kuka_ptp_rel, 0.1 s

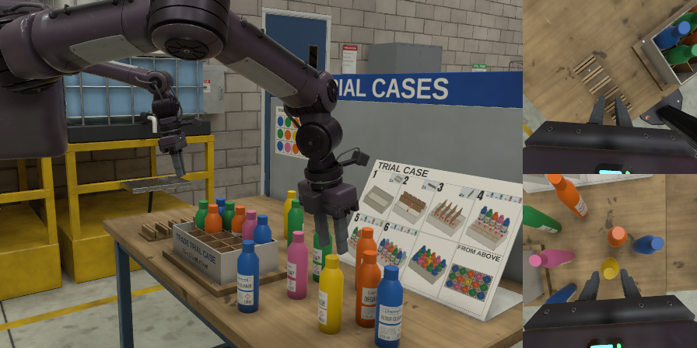R joints 105 54 -124 87 -57 5 -65, 568 -346 997, 20 3 -98, 14 -99 0, 38. L joints 111 71 -123 103 -64 4 -93, 487 357 1018, 17 -12 -98, -57 -82 0, 18. Torso joints 835. Base. Camera 73 -1027 1290, 44 88 -19, 89 -45 1

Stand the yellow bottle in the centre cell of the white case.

R: PTP_REL {A1 -0.61, A2 -0.01, A3 -0.07, A4 -0.15, A5 0.57, A6 -0.24, A7 -0.08}
